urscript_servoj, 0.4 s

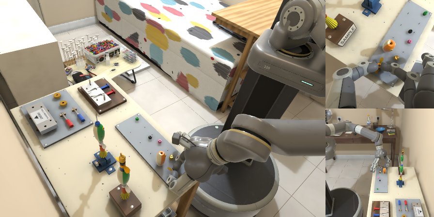R joints -61 98 -82 114 68 70 95, 565 -116 31, 9 -48 -87, -97 -25 4, 4, tips 0 -16 158, 30 114 165, 0 11 160, -30 114 165. Torso joints 762. Base. Camera 888 0 623, -62 -34 -71, -56 82 9
servoj([-1.0564, 1.7088, -1.4260, 1.9957, 1.1826, 1.2216, 1.6595])
rq_move(249)
set_thumb([0.000, -0.016, 0.158])
set_index([0.030, 0.114, 0.165])
set_middle([0.000, 0.011, 0.160])
set_ring([-0.030, 0.114, 0.165])
set_torso([0.762])
set_base([0.000, 0.000, 0.0000])

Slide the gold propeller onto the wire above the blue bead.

servoj([-1.0000, 1.6214, -1.5297, 1.9902, 1.0540, 1.2850, 1.6092])
rq_move(255)
set_thumb([0.000, -0.012, 0.156])
set_index([0.030, 0.107, 0.169])
set_middle([0.000, 0.007, 0.158])
set_ring([-0.030, 0.108, 0.169])
set_base([0.000, 0.000, -0.0002])
